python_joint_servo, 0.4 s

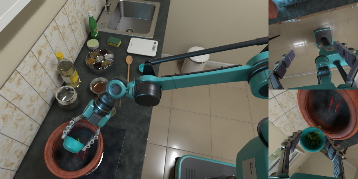R joints -4 53 114 45 57 80, 841 36 1155, 50 63 -59, -84 20 -50, 71. L joints 4 -5 72 0 90 -4, 415 202 1423, 0 0 -100, 0 -100 0, 116. Torso joints 279. Camera 598 161 1770, 11 -53 -84, -98 -20 0
right.servo_j([-0.078, 0.921, 1.983, 0.785, 0.988, 1.401])
right.gripper.move(0.071)
left.servo_j([0.063, -0.084, 1.254, 0.000, 1.569, -0.063])
left.gripper.move(0.116)
torso.move(0.279)

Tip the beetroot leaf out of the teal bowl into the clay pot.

right.servo_j([-0.057, 0.949, 2.215, 1.123, 0.814, 1.369])
right.gripper.move(0.062)
